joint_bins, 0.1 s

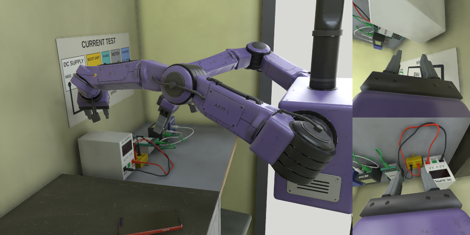R joints 119 32 68 100 69 78 -143, 579 -82 155, 44 7 -90, -17 99 0, 50. L joints 119 -10 -5 35 67 -68 -48, 753 46 223, 41 -58 -71, 84 54 4, 50. Torso joints 736. Base. Camera 22 838 512, 45 -85 -29, -89 -46 -5

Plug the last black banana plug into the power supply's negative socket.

done
